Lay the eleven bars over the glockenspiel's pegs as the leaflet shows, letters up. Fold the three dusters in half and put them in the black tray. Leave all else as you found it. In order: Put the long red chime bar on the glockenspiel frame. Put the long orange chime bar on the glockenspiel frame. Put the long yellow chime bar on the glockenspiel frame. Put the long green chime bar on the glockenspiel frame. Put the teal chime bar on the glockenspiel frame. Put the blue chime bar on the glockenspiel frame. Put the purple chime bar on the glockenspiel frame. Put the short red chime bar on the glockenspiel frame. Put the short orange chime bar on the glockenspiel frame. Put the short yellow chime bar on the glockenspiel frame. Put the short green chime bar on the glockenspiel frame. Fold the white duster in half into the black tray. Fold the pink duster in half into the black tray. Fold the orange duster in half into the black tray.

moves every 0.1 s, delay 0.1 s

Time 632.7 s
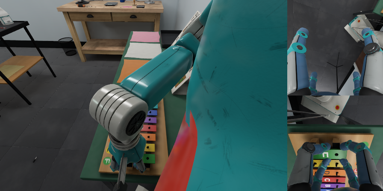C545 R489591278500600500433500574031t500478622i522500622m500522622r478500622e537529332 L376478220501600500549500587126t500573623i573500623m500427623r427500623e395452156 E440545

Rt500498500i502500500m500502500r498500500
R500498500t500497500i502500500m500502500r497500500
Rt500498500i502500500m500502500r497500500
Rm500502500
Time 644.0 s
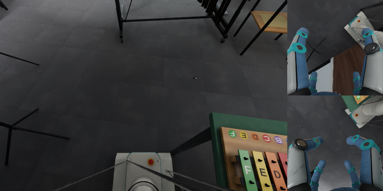C560 R561510323500600501400500499066t500460623i539500623m500539623r461500623e620467282 L430472334500600500600500501126t500573623i573500623m500427623r427500623e383447286 E500560

L498501503 B520501521
R502499499 L502498499 B511502504
B507502496
B512502498
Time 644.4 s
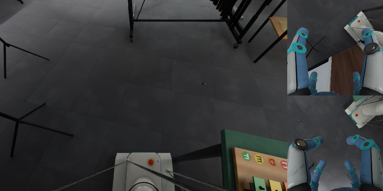C560 R561510323500600500400500499066t500460623i539500623m500539623r461500623e620467281 L430473333500600499600500501126t500573623i573500623m500427623r427500623e383447285 E500560

B521502499
B530502496
B538501492
B545500491
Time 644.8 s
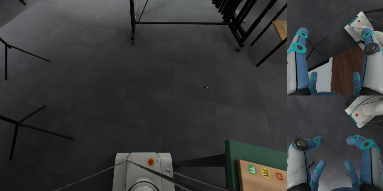C560 R561510323500600500400500499066t500460623i539500623m500539623r461500623e620467281 L430473334500600499600500501126t500573623i573500623m500427623r427500623e384446285 E500560

B552500491
B558500491
B562499491
B566499491
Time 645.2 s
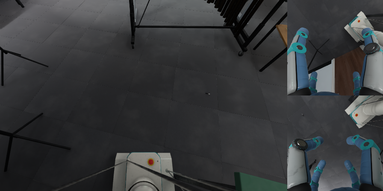C560 R561510323500600500400500499066t500460623i539500623m500539623r461500623e620467278 L430473334500600500600500501126t500573623i573500623m500427623r427500623e384447282 E500560

R501499500 B569498492
B571498492
B570497494
B568497495
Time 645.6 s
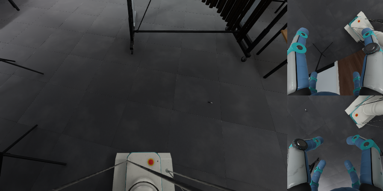C560 R561510323500600500400500499066t500460623i539500623m500539623r461500623e620467277 L430473334500600499600500501126t500573623i573500623m500427623r427500623e384447281 E500560

B567497499
B564497501
B558497503
B552497505
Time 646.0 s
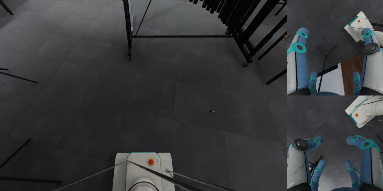C560 R561510323500600500400500499066t500460623i539500623m500539623r461500623e620467278 L430473334500600499600500501126t500573623i573500623m500427623r427500623e384446281 E500560

B547497506
B539498507
B530498507
B522498507
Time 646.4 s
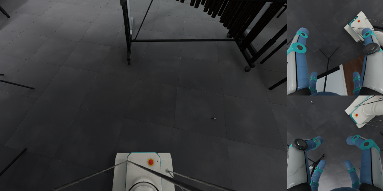C560 R561510323500600500400500499066t500460623i539500623m500539623r461500623e620467279 L430473334500600499600500501126t500573623i573500623m500427623r427500623e384446283 E500560

B514498507
hold
B502498502
B503498493
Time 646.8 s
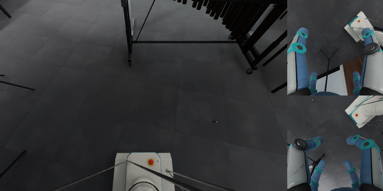C560 R561510323500600500400500499066t500460623i539500623m500539623r461500623e620467280 L430473334500600499600500501126t500573623i573500623m500427623r427500623e384446285 E500560

B506498484
B508498476
R502500501 L502500502 B510497473
B513496470
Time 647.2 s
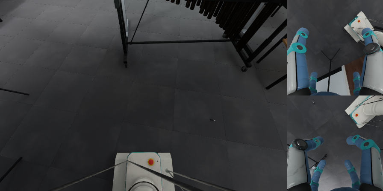C560 R561510323500600500400500499066t500460623i539500623m500539623r461500623e619467282 L430473334500600499600500501126t500573623i573500623m500427623r427500623e383447283 E500560

B515495468
B517493466
B520492462
B522490462
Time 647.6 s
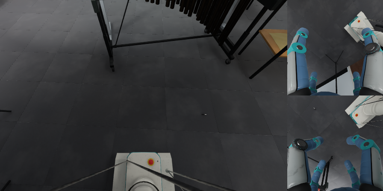C560 R561510323500600500400500499066t500460623i539500623m500539623r461500623e619467283 L430473334500600499600500501126t500573623i573500623m500427623r427500623e383447282 E500560

B524489462
R500499499 B526487459
B527485456
L501499500 B528483453
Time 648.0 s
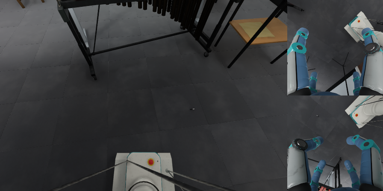C560 R561510323500600500400500499066t500460623i539500623m500539623r461500623e619467283 L430473334500600499600500501126t500573623i573500623m500427623r427500623e383447281 E500560

B531481449
B533479446
L501499501 B534477444
R501499500 B536475442
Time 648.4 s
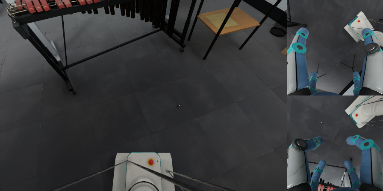C560 R561510323500600500400500499066t500460623i539500623m500539623r461500623e619467283 L430473334500600499600500501126t500573623i573500623m500427623r427500623e382447280 E500560

B538473442
B539471440
B541469438
B542467437
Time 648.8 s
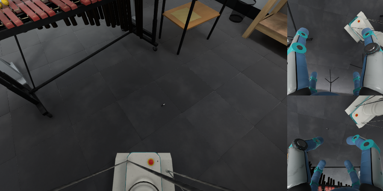C560 R562510323500600500400500499066t500460623i539500623m500539623r461500623e619467283 L430473334500600499600500501126t500573623i573500623m500427623r427500623e383447280 E500560

B541465436
R501499499 B540463437
L501498498 B540460439
B539458441
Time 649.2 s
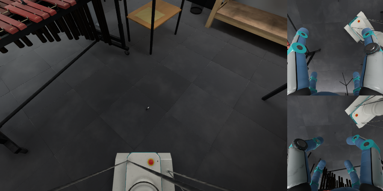C560 R562510323500600500400500499066t500460623i539500623m500539623r461500623e619467282 L430473334500600499600500501126t500573623i573500623m500427623r427500623e383447280 E500560

B538456440
B537454443
R501499499 B536452445
B534449449
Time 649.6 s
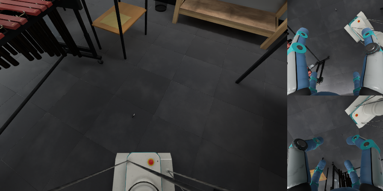C560 R562510323500600500400500499066t500460623i539500623m500539623r461500623e621467281 L430473334500600499600500501126t500573623i573500623m500427623r427500623e385447286 E500560

B532447452
R500499500 B530445455
B529443458
B527441463
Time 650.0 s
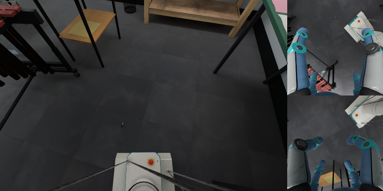C560 R562510323500600500400500499066t500460623i539500623m500539623r461500623e619467282 L430473334500600499600500501126t500573623i573500623m500427623r427500623e383447281 E500560

B524439467
B521438472
B519436477
B516434482
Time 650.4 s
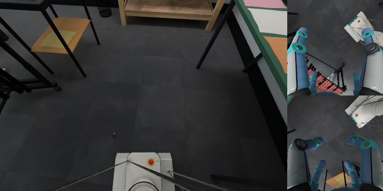C560 R562510323500600500400500499066t500460623i539500623m500539623r461500623e620467281 L430473334500600499600500501126t500573623i573500623m500427623r427500623e383447282 E500560

B513433487
B511431493
B508430498
B505429503
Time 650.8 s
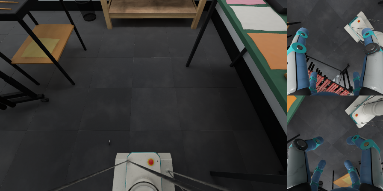C560 R562510323500600500400500499066t500460623i539500623m500539623r461500623e620467281 L430473334500600499600500501126t500573623i573500623m500427623r427500623e384446283 E500560

L500498496 B503428509
R499498498 L499498496 B501427516
R499498499 B501427519
B504429498
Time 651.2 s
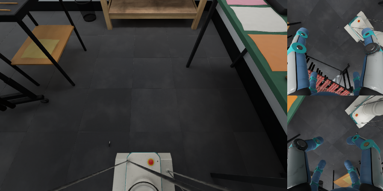C560 R561510323499600500400499499066t500460623i539500623m500539623r461500623e621467277 L430473334500600499600500501126t500573623i573500623m500427623r427500623e385447289 E500560

L502499499 B512431478
B525431505
B533433521
L491502502 B539434523
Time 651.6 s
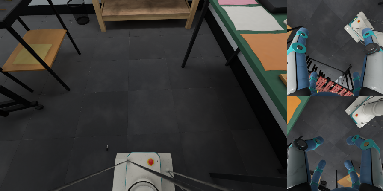C560 R562510323499600500400499499066t500460623i539500623m500539623r461500623e619467279 L430472334500600499600500501126t500573623i573500623m500427623r427500623e383446284 E500560

B545435523
B552436523
B558437523
B563438523
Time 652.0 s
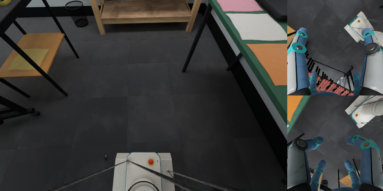C560 R562510323500600501400500499066t500460623i539500623m500539623r461500623e620467279 L430472334500600500600500501126t500573623i573500623m500427623r427500623e383447283 E500560

B567439523
B571440523
R501499499 B572442523
B573443522
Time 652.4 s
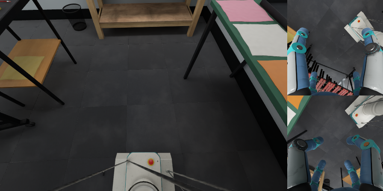C560 R561510323500600500400500499066t500460623i539500623m500539623r461500623e620467281 L430473334500600499600500501126t500573623i573500623m500427623r427500623e384447285 E500560

B573444522
B573445522
B571446523
B567448523
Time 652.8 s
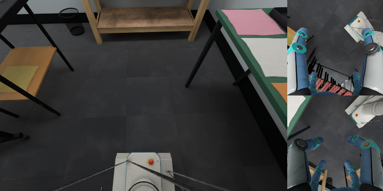C560 R561510323500600500400500499066t500460623i539500623m500539623r461500623e620467277 L430473334500600499600500501126t500573623i573500623m500427623r427500623e384447281 E500560

B564449523
L499498497 B559449523
B553450523
B548451523
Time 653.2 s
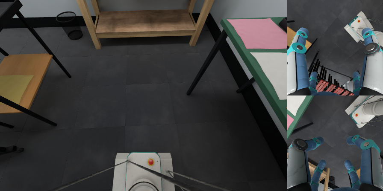C560 R561510323500600500400500499066t500460623i539500623m500539623r461500623e620467281 L430473334500600499600500501126t500573623i573500623m500427623r427500623e384446285 E500560

B541452523
B533452523
B525452523
B517453524
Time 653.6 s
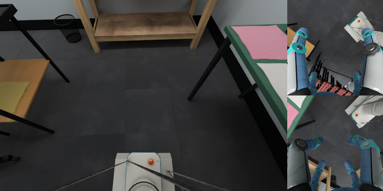C560 R561510323500600500400500499066t500460623i539500623m500539623r461500623e620467279 L430473333500600499600500501126t500573623i573500623m500427623r427500623e384446283 E500560

B510453524
hold
hold
hold
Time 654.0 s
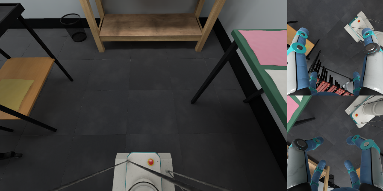C560 R561510323500600500400500499066t500460623i539500623m500539623r461500623e621467279 L430473333500600499600500501126t500573623i573500623m500427623r427500623e384447286 E500560

hold
L503499501
R501499499
hold
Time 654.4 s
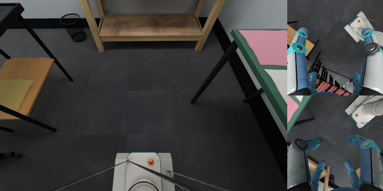C560 R561510323500600500400500499066t500460623i539500623m500539623r461500623e620467281 L430473334500600499600500501126t500573623i573500623m500427623r427500623e384447284 E500560

hold
R500499499
R501499500 B500500500
B507500499
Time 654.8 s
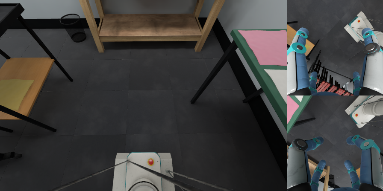C560 R561510323500600500400500499066t500460623i539500623m500539623r461500623e620467281 L430473334500600499600500501126t500573623i573500623m500427623r427500623e384447285 E500560

B520500499
B534500502
B545501512
B553502511
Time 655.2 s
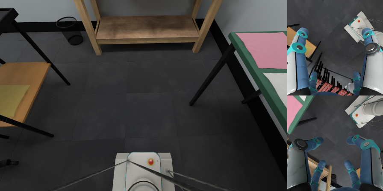C560 R562510323500600500400500499066t500460623i539500623m500539623r461500623e620467281 L430473334500600500600500501126t500573623i573500623m500427623r427500623e384447286 E500560

B555502511
B552503507
B543503504
B530503501
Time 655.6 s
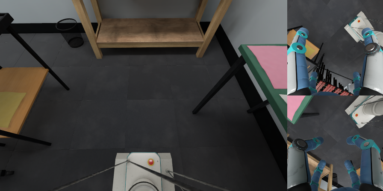C560 R562510323500600500400500499066t500460623i539500623m500539623r461500623e620467278 L430473334500600499600500501126t500573623i573500623m500427623r427500623e384447283 E500560

B515503498
B506503493
B505503487
B507503480
